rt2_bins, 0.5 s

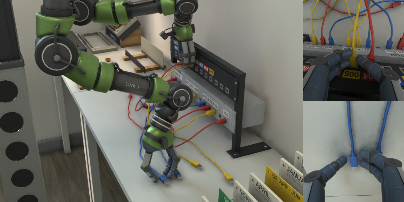R 254 -284 818, 4 -10 -99, 99 12 3, 23, tips 0 -21 146, 12 19 147, -12 19 147. L 493 46 1006, 6 -16 -99, 10 98 -15, 7, tips 0 12 144, 12 -10 146, -12 -12 147. Base. Camera -115 -1194 1527, 32 84 -43, 93 -37 -3

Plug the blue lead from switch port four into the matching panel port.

0 128 127 127 129 128 128 242 128 134 128 128 121 128 128 120 128 127 128 133 127 125 127 224 128 146 135 128 112 133 128 112 132 128 128 128
